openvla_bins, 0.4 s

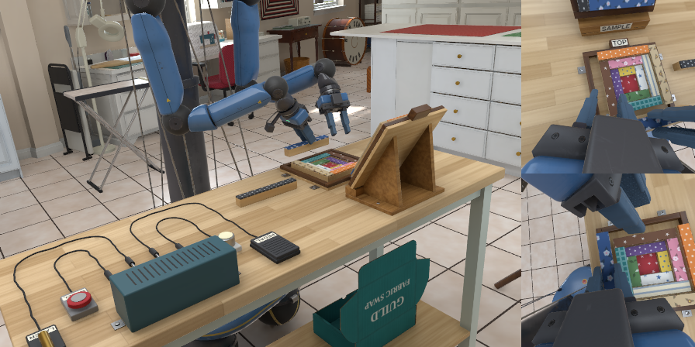R 157 -117 1615, 50 64 58, 58 26 -77, 23. L 263 -142 1607, 21 95 -22, -97 16 -20, 37. Camera 585, -8 -93 -36

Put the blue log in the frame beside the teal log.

130 139 133 128 128 128 4 128 128 128 128 128 128 101
